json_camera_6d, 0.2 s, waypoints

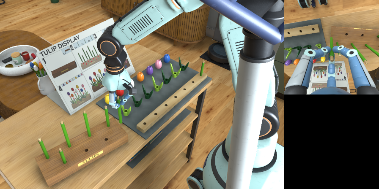R -85 28 910, 1 73 69, -99 12 -12, 6, tips 0 -11 145, 10 6 146, -10 5 145. Base. Camera 833, 0 -73 -68
{"arm": {"position": [-0.085, 0.028, 0.910], "rotation": [0.172, 0.674, -0.718, -0.985, 0.122, -0.122], "gripper": 0.006, "thumb": [0.000, -0.011, 0.145], "index": [0.010, 0.006, 0.146], "middle": [-0.010, 0.005, 0.145]}, "base": [0.000, 0.000, 0.000]}

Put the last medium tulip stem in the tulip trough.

{"arm": {"position": [-0.160, 0.069, 0.857], "rotation": [0.133, 0.677, -0.724, -0.991, 0.093, -0.095], "gripper": 0.000, "thumb": [0.000, 0.003, 0.137], "index": [-0.009, -0.005, 0.133], "middle": [0.009, -0.005, 0.133]}, "base": [0.000, 0.000, 0.000]}
